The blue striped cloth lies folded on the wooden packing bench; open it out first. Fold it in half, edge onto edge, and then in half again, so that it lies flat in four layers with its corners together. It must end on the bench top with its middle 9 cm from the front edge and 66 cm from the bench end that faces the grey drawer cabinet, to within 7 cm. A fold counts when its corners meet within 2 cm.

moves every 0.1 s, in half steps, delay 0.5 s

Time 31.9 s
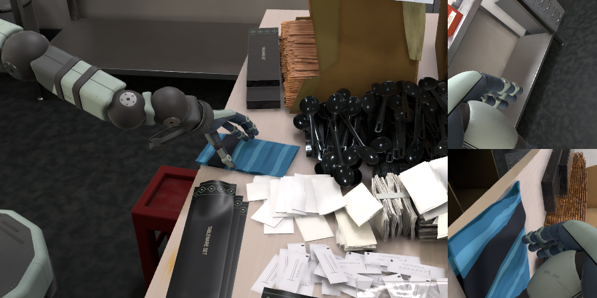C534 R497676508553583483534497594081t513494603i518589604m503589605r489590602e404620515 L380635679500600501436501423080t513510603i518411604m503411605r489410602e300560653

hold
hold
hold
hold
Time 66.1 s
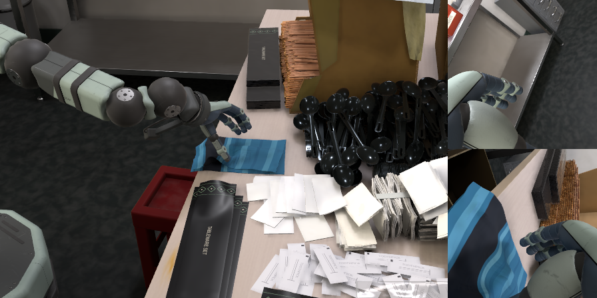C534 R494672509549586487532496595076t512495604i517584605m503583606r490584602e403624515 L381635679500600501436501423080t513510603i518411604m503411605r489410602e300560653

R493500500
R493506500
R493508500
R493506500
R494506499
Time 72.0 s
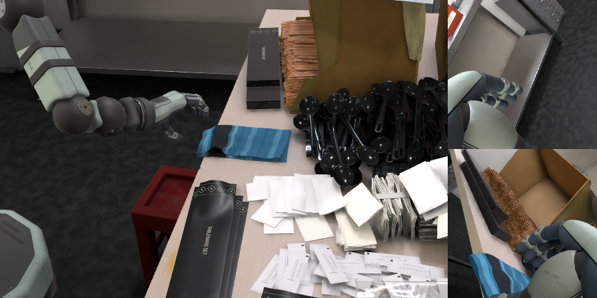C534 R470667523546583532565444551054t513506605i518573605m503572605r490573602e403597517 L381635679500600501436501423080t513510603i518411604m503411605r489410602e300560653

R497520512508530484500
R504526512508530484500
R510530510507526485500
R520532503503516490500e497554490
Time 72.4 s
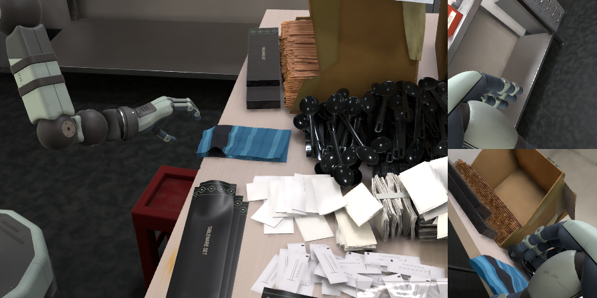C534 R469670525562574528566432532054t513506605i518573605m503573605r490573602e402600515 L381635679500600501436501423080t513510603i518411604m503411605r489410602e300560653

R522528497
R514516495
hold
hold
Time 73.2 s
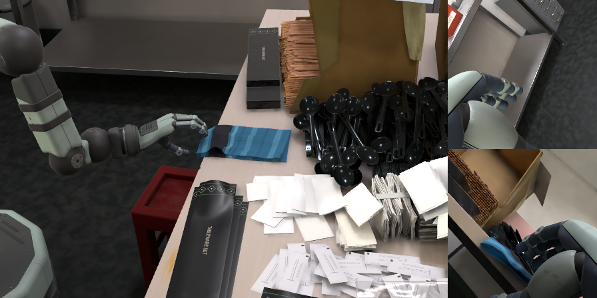C534 R474681527577562513561421510054t513506605i518573605m503573605r490573602e401615511 L381635679500600501436501423080t513510603i518411604m503411605r489410602e300560653

R531496492
R530496494
R525496494
R515496497
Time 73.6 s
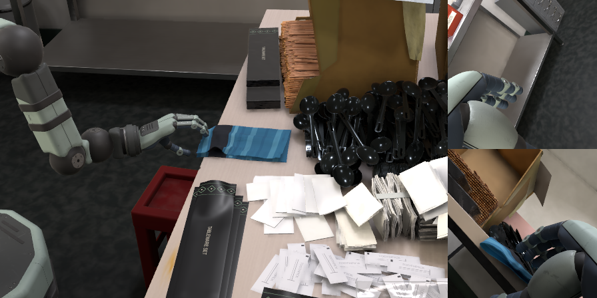C534 R476680527577562513561421510054t513506605i518573605m503573605r490573602e401615511 L380635679500600501436501423080t513510603i518411604m503411605r489410602e300560653

hold
hold
hold
hold
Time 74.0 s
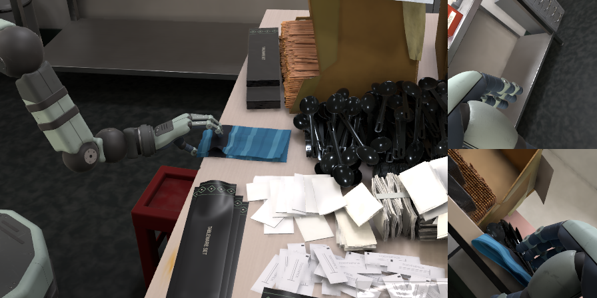C534 R483680525577562514561422510054t513506605i518573605m503573605r490573602e401616511 L381635679500600501436501423080t513510603i518411604m503411605r489410602e300560653

hold
R498498497
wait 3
R497494500t500503500i500497500m500497500r500497500
R494492499t500505500i500495500m500495500r500495500
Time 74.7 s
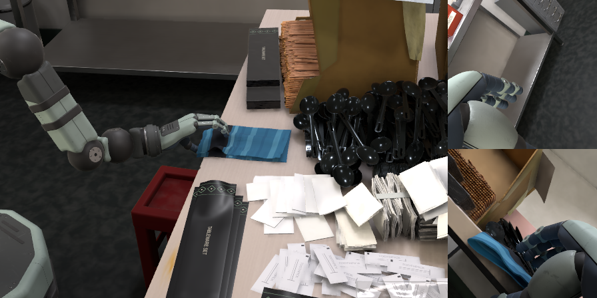C534 R484680525577562513561422510054t513506605i518573605m503573605r490573602e401616511 L381635679500600501436501423080t513510603i518411604m503411605r489410602e300560653

R493492500m500495500
R493494500t500504500i500495500m500495500r500495500
R493494500t500504500i500495500m500495500r500495500
R493492500t500504500i500495500m500495500r500495500e507498507
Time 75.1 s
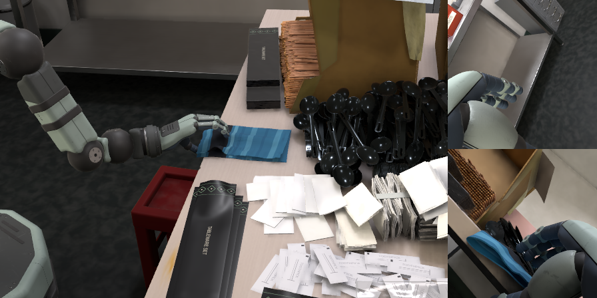C534 R484680524577562513561422510053t513506605i518572605m503572605r490573602e401616511 L381635679500600501436501423080t513510603i518411604m503411605r489410602e300560653

R493492500t500504500i500495500m500495500r500495500e507496510
R493492500t500504500i500495500m500495500r500495500e505496507
R493492500t500504500i500495500m500495500r500494500e502498503
R492494499t500504500i500495500m500495500r500494500e502498503
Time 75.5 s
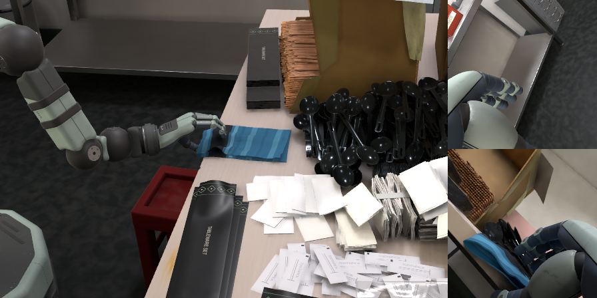C534 R483679524577562513561422510042t513512605i518566605m503566605r490566602e401614511 L381635679500600501436501423080t513510603i518411604m503411605r489410602e300560653

R493494500t500505500i500495500m500495500r500494500
R493490500t500505500i500495500m500495500r500494500
R493490500t500505500i500495500m500495500r500494500
R492492499t500505500i500495500m500495500r500494500
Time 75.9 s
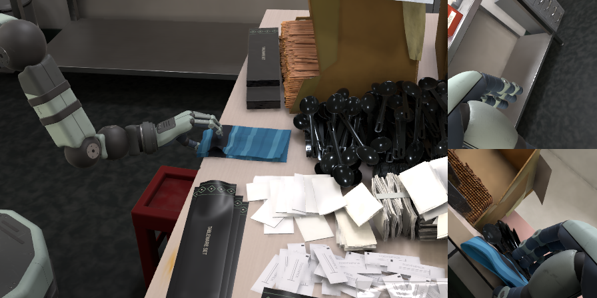C534 R483678524577562513561421510031t513516605i518560605m503560605r490560603e402613513 L381635679500600501436501423080t513510603i518411604m503411605r489410602e300560653

R493494497t500505500i500494500m500495500r500494500
R494494499t500505500i500494500m500495500r500494500
R493492500t500506500i500494500m500495500r500494499
R493492500t499506500i500494500m500495500r500494499
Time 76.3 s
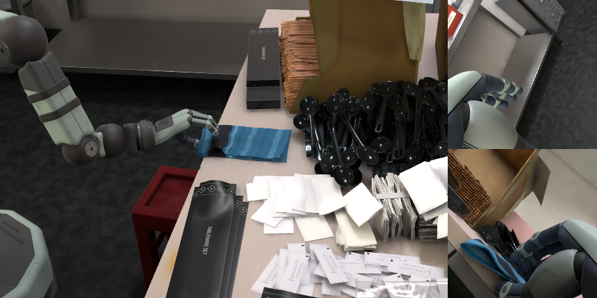C534 R481676524577562513561421510020t513521605i518554605m503554605r490553603e403611514 L381635679500600501436501423080t513510603i518411604m503411605r489410602e300560653

R493496500t499506500i500494500m500495500r500494500
R493500500t500506500i500493499m500495500r500495500
Rt500506500i500494498m500494500r500496500
Rt500508499m500494499
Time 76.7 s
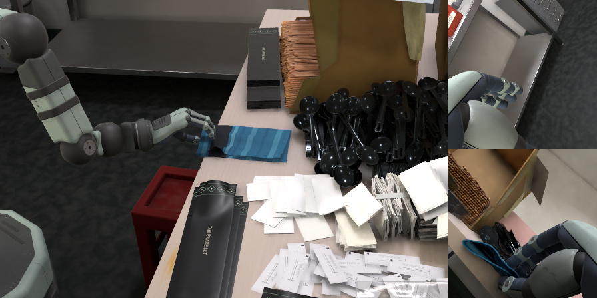C534 R481676524577562513561422510008t513527605i518547606m503548605r490546603e403610514 L381635679500600501436501423080t513510603i518411604m503411605r489410602e300560653

R497498500t501513496i499493497m500496498
Rt503530486i498483492m501492495
Rt506543474i496474486m502487492
Rt507545469i496472483m502486491
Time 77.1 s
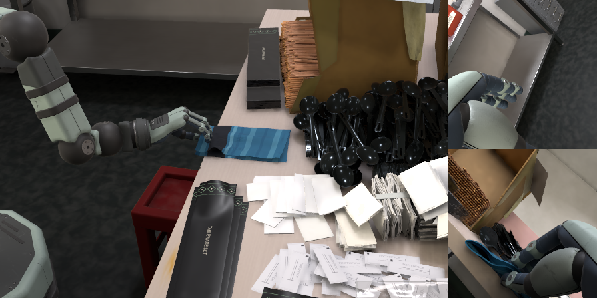C534 R480676524577562513561422510000t512530606i518543606m503543606r490539602e403610514 L381635679500600501436501423080t513510603i518411604m503411605r489410602e300560653

Rt508543470
Rt508543470
hold
R496494501501500502500
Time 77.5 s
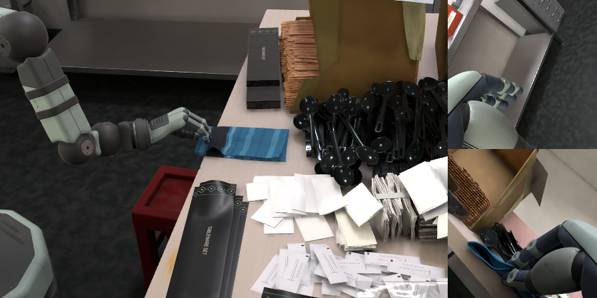C534 R480676524577562513561422510000t512533605i518542606m503541606r490538602e403610514 L381635679500600501436501423080t513510603i518411604m503411605r489410602e300560653

R491488501501500509500
R490482503503500518500
R494478502504500527500
R503478500506500533500
R508480497506500535500
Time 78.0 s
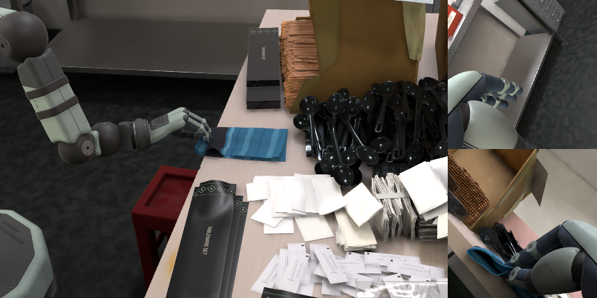C534 R480675524577562514562422510000t511534605i518541605m503542606r490538602e403609514 L381635679500600501436501423080t513510603i518411604m503411605r489410602e300560653

R509482496506500535500
R509482496507500534500
R512482496507500534500
R515482497506500535500
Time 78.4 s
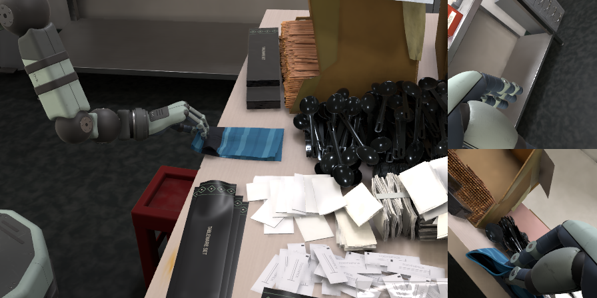C534 R479672525565575516574434508000t511534605i518541605m503542606r490538602e405596523 L380635679500600501436501423080t513510603i518411604m503411605r489410602e300560653

R518486497506500535500
R519488496506500535500
R519488496506500535500
R521490495506500535500
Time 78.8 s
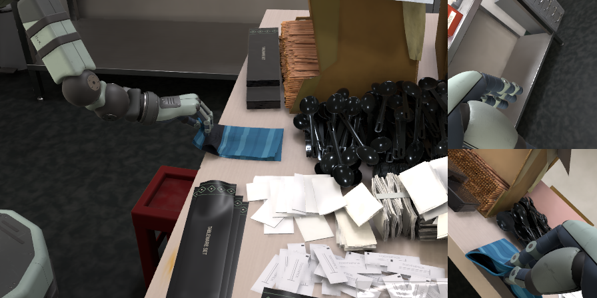C534 R481669524544588520589455505000t511535605i518541605m503542606r490538602e404585530 L381635679500600501436501423080t513510603i518411604m503411605r489410602e300560653

R522492497507500534500
R525492497507500534500
R524494495505500531500
R525494494501500519500
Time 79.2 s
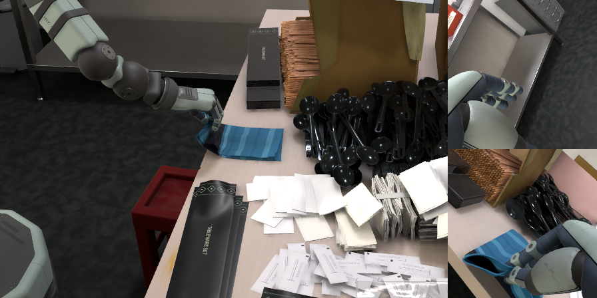C534 R484668523522595523597476504000t512535605i518541605m503542606r490538602e404583532 L381635679500600501436501423080t513510603i518411604m503411605r489410602e300560653

R527496496501500509500
R528496497501498504500
R528496495
R532496490499500488500
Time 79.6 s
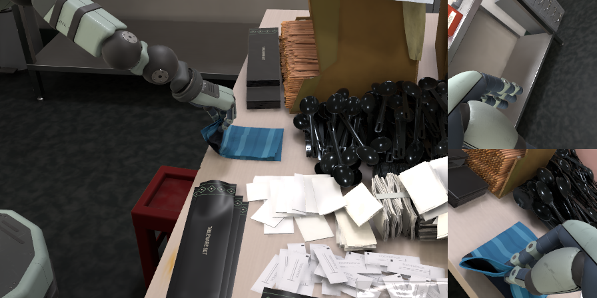C534 R490666522495596528600504503000t512535605i518541605m503542606r490538602e407592528 L381635679500600501436501423080t513510603i518411604m503411605r489410602e300560653

R537500490496502473500
R538502495494502465500
R534506496494500465500
R527510496496500471500
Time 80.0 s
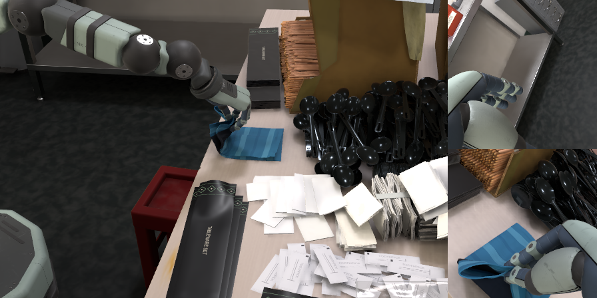C534 R496666521490595528600509504000t512535605i518541605m503542606r490538602e408606524 L381635679500600501436501423080t513510603i518411604m503411605r489410602e299560653

R519510496497500478500
R509504499498500487500
hold
hold
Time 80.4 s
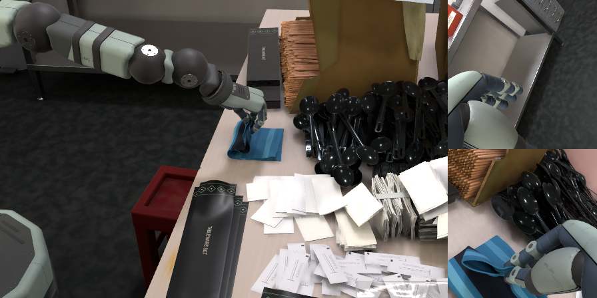C534 R506667519511596525599488503000t512535605i518541605m503542606r490538602e409611524 L381635679500600501436501423080t513510603i518411604m503411605r489410602e300560653

hold
hold
hold
R497498502501510504500
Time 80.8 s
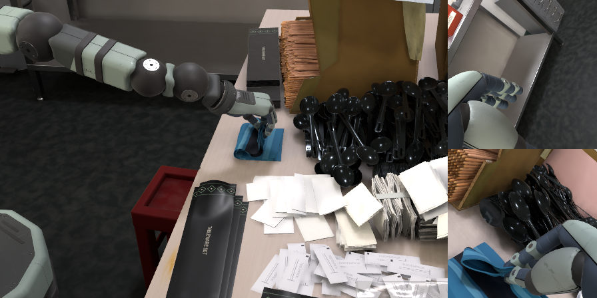C534 R509669518521595523597477504000t511535605i518541605m503542606r490538602e409614524 L381635679500600501436501423080t513510603i518411604m503411605r489410602e300560653

R498500501503520508500
R497500500503524510500
R499502498503526510500
R499502498503524510500
R497504500503520510500
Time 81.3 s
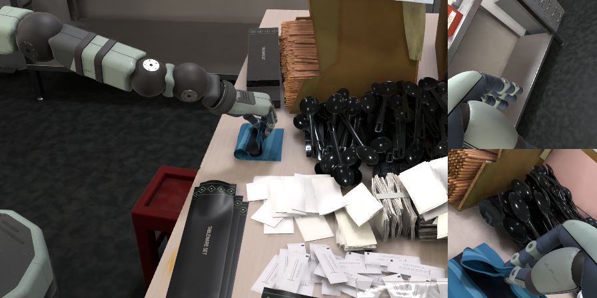C534 R510669518521595523598478501000t511535605i518541605m503542606r490538602e409613524 L381635679500600501436501423080t513510603i518411604m503411605r489410602e300560653

R496500501502512506500
R496498501
hold
hold
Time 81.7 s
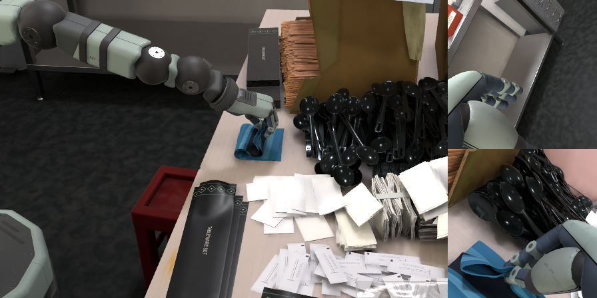C534 R510670518518596522598486483000t512535605i518541605m503542606r490538602e410610528 L381635679500600501436501423080t513510603i518411604m503411605r489410602e300560653

hold
hold
R494496502
R492496503
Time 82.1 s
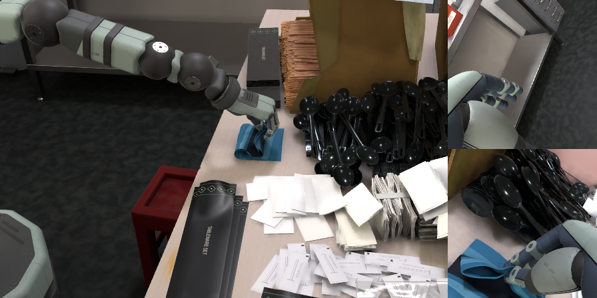C534 R511671518516596522597489478000t512535605i518541605m503542606r490538602e411610529 L381635679500600501436501423080t513510603i518411604m503411605r489410602e300560653

hold
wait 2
Rt507537476i496478487m501489493r499503501
Rt503513493i499499498m500506499r498514502
Rt501482501i500522502m500524501r498528502
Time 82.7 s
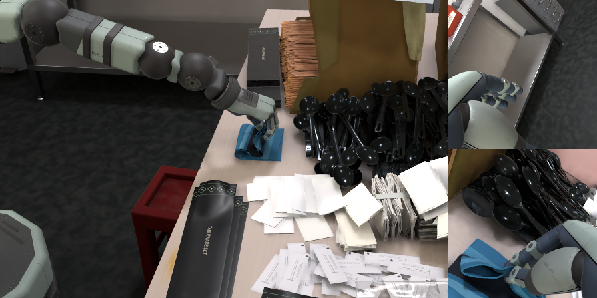C534 R510671518516596522597489478000t512535605i518541605m503542606r490538602e411609529 L381635679500600501436501423080t513510603i518411604m503411605r489410602e300560653

Rt501469500i500529501m499527500r500532500
Rt502465500i499527499m500522499r501521498
Rt500480499i499517498m500513499r502511498
Rt500493499i499507498
Rt499500500i500502500
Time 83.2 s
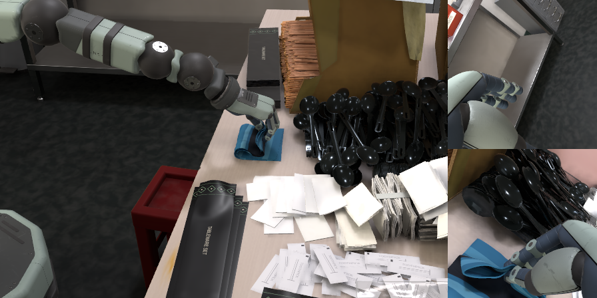C534 R510671518516596522597489478000t511535603i519546606m503549606r488551604e411609529 L381635679500600501436501423080t513510603i518411604m503411605r489410602e300560653

Rt500501500
hold
hold
R493494500
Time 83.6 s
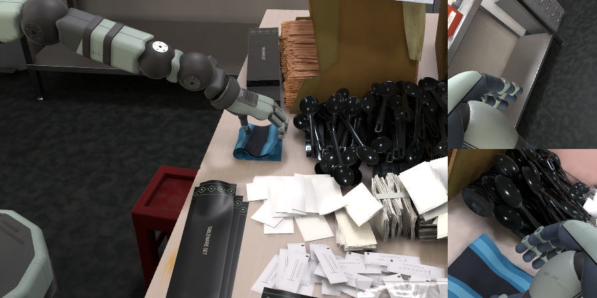C534 R510671518516596522597489478056t513504604i518573605m503573605r489573603e411609529 L381635679500600501436501423080t513510603i518411604m503411605r489410602e300560653

hold
R496494501
R496494501
hold
R493494500
R493494500
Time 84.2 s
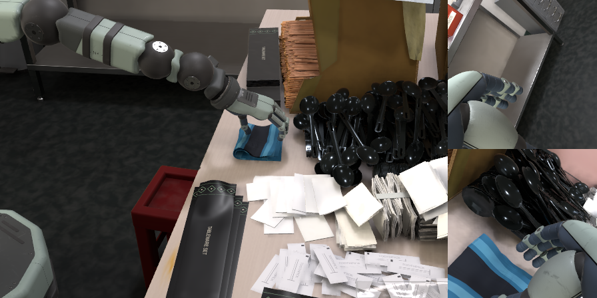C534 R510670518516596522597489478055t513505604i518573605m503573605r490573602e411608529 L381635679500600501436501423080t513510603i518411604m503411605r489410602e300560653

hold
R496494501
R496494501
hold
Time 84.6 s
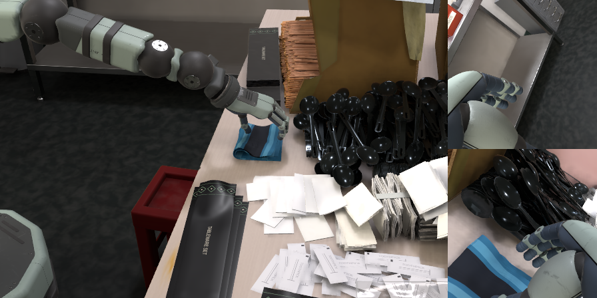C534 R510670518516596522597489478055t513505604i518573605m503573605r490573602e411608529 L381635679500600501436501423080t513510603i518411604m503411605r489410602e300560653

hold
R492476499499498498500t500497500i500503500m500503500r500504500
R488458497496494498500t500494500i500507500m500506500r500507500
R479458488494486495500t500490500i500510500m500509500r500510500
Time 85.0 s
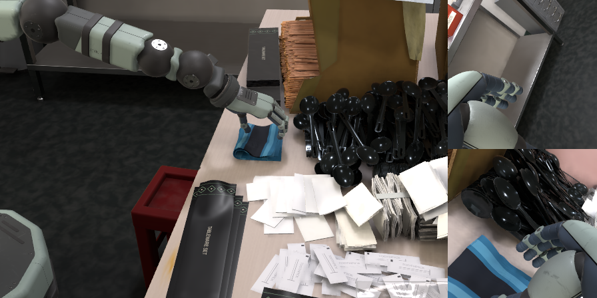C534 R510669518516596522597489478055t513505604i518573605m503573605r490573602e411608529 L381635679500600501436501423080t513510603i518411604m503411605r489410602e300560653

R472470478491478494500t500489500i500510500m500511500r500510500
R467482472488472494500t500489499i500509499m500511500r500509500
R467488472485470493500r500507499e484490467
R469492473487470492500t500497499
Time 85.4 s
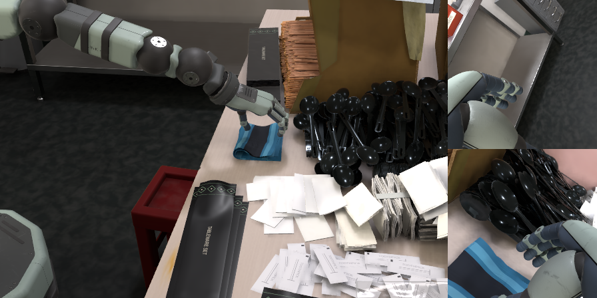C534 R510666518516596521597488480060t513503604i518576606m503576605r489577603e410604529 L381635679500600501436501423080t513510603i518411604m503411605r489410602e300560653

R470490475487470492500
R469490473486470490500
R469490473486470490500
R469492473487470492500e494530477
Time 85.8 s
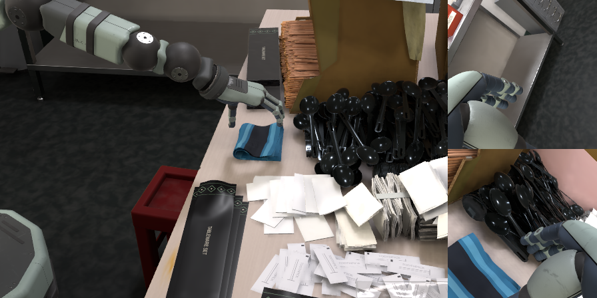C534 R504662512517597516599483500081t513490604i518588605m503589606r489588603e406599523 L381635679500600501436501423080t513510603i518411604m503411605r489410602e300560653

R470492475487470492500e497544478
R470492475485470493500
R468490476487468492500
R468490476487468492500e485586472
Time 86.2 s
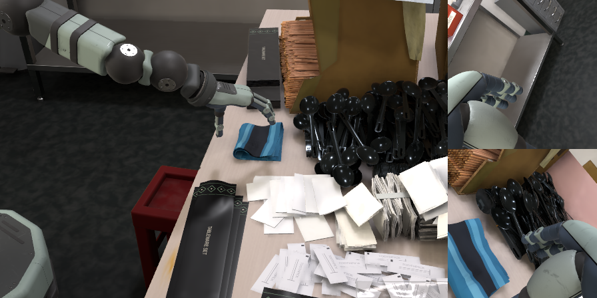C534 R499660507520597510594478524081t513490603i518589604m503590606r489590602e403599517 L381635679500600501436501423080t513510603i518411604m503411605r489410602e300560653

R467492474487470492500
R467492472487472492500
R472490478488474494500
R477492485489480495500
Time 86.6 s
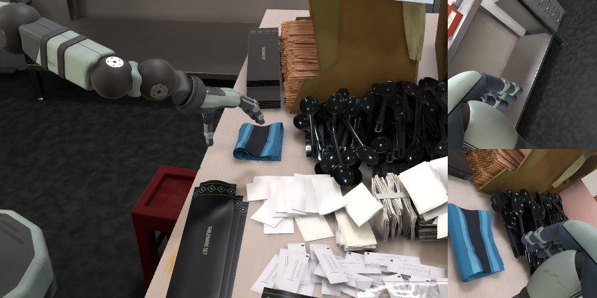C534 R493659501524597506585477548081t513490603i518589604m503590606r489590602e402609512 L381635679500600501436501423080t513510603i518411604m503411605r489410602e300560653

R482494488493486497500
R488496494496492498500
hold
hold
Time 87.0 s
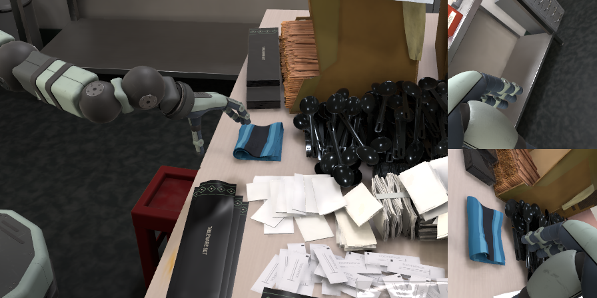C534 R488658496528596502571478566081t513490603i518589604m503590606r489590602e400623510 L381635679500600501436501423080t513510603i518411604m503411605r489410602e300560653

hold
R503500510497494495500t500506502i500498501m500498500r500497500
R508502521491488491500t500510502i500495501m500495500r500494500
R513506532486484488500t500513501i500492501m500492500r500491500
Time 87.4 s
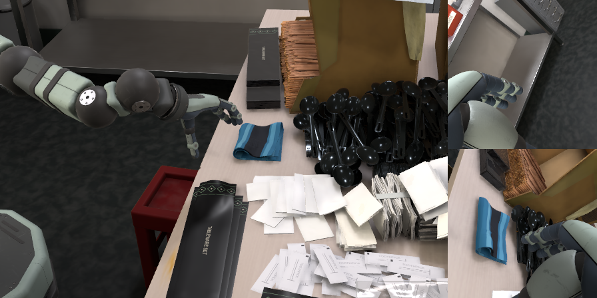C534 R486657494529596501566479572081t513490603i518589604m503590606r489590602e400625511 L381635679500600501436501423080t513510603i518411604m503411605r489410602e300560653

R516508540484480484500t500512500i500490500m500490500r500490500
R517510544483476483500t500509500i500490500m500489500r500489500e505472507
R518510546482476481500t500508500i500490500m500489500r500489500e508474511
R520510545482476481500t500504500i500490500m500489500r500494500
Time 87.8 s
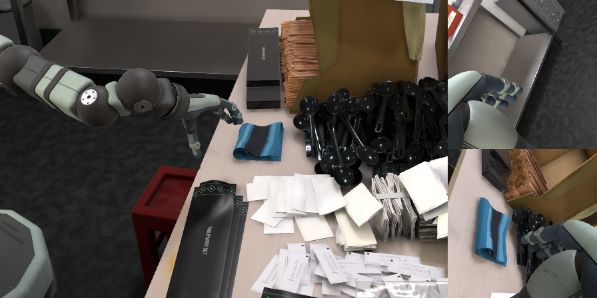C534 R487658496532595500562479576081t513494605i518586605m503588606r489587602e400623511 L381635679500600501436501423080t513510603i518411604m503411605r489410602e300560653

R519510543482476481500t500504500i500496500m500495500r500495500
R516512540481476484500t500503500i500496500m500495500r500496500
R515514538484478484500m500499500
R510520532489484488500t501513498i500492499m500495499
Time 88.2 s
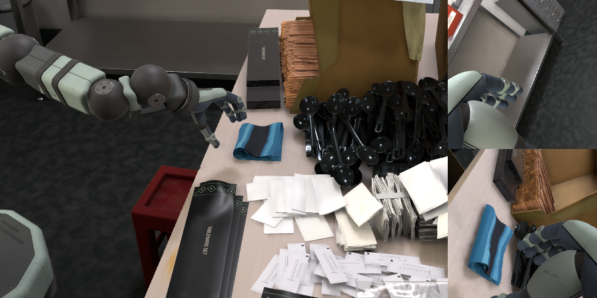C534 R492660504544590494547483587055t513507605i518574606m503575606r490574602e401618511 L381635679500600501436501423080t513510603i518411604m503411605r489410602e300560653

R504524519494492495500t500500499i500499500m500499500
R500514510t500499500
R495504503m500501500
R494498502499500498500
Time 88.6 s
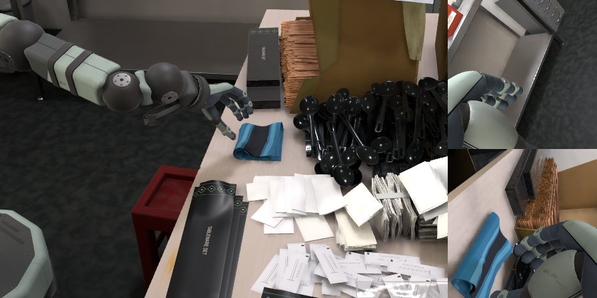C534 R497663513556583491529491595044t513511605i518567606m503568606r490568602e403613514 L381635679500600501436501423080t513510603i518411604m503411605r489410602e300560653

Rt500499500
hold
hold
R496502501498504494500
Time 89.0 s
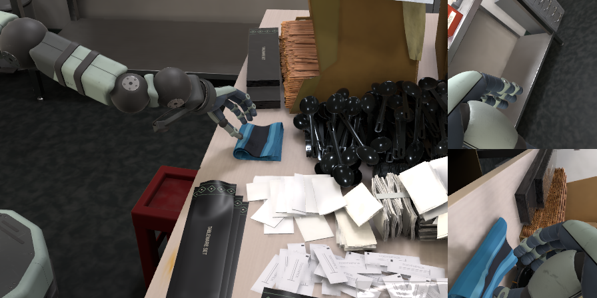C534 R499667515558581491525493597041t513513604i518566606m503567605r490568602e404613515 L381635679500600501436501423080t513510603i518411604m503411605r489410602e300560653

R490506503497508490500
R483504504500508493500
R485502503500506497500
R491506501502504499500
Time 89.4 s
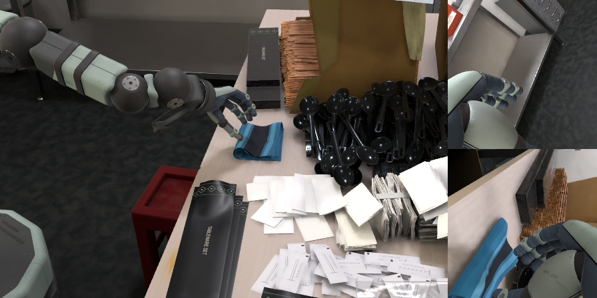C534 R499667516558581491525493597042t513512605i518566606m503567605r490568602e404613515 L381635679500600501436501423080t513510603i518411604m503411605r489410602e300560653

R496508501
R497510500500498500500
R497508500
R498508501500494500500
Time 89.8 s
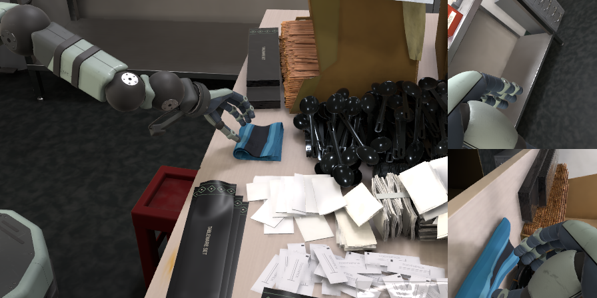C534 R497668516562578487530493595042t513512605i518566606m503567605r490568602e405607518 L380635679500600501436501423080t513510603i518411604m503411605r489410602e300560653

R498508501500492500500
R499506498499490498500
R499504498499490498500
R500502497500490500500
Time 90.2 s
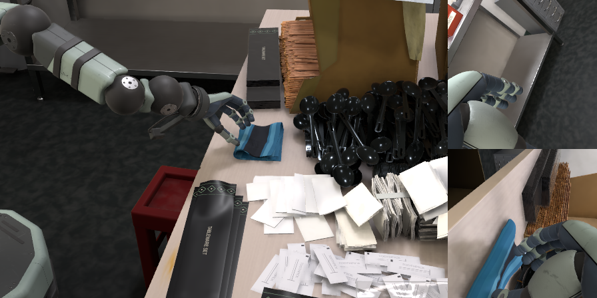C534 R498671516562578487529492595042t513512605i518566606m503567605r490568602e405609517 L381635679500600501436501423080t513510603i518411604m503411605r489410602e300560653

R499502498500490500500
R497502502500492500500
R497502502500494500500
R496504501
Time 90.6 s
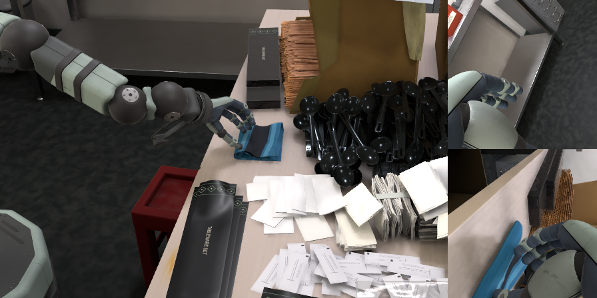C534 R498673516563577491523493597042t513512605i518566606m503567605r490568602e404615514 L381635679500600501436501423080t513510603i518411604m503411605r489410602e300560653

R494504502
R496504501
R496506501
hold
